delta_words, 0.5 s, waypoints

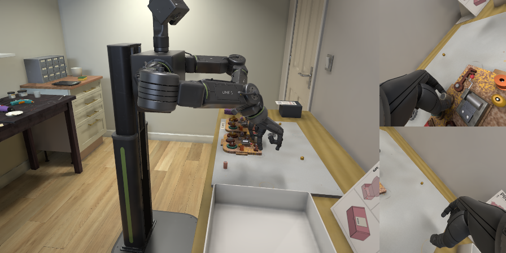R 263 366 792, 0 100 1, 100 0 2, 27, tips 13 12 105, 13 67 105, 6 36 63, -8 34 55, -18 32 50. L 291 449 1069, 0 100 0, -92 0 40, 3, tips 13 -28 104, 13 -51 105, 6 -38 52, -8 -35 47, -18 -35 43. Base. Camera 1314, 0 35 94, 100 0 0

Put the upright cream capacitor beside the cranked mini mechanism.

R right 0 open 1t500500500i500500500m500500500r500500500l500500500 L down 3 tipaway 0 close 3t501488496i502511496m500500500r500500500l501501501
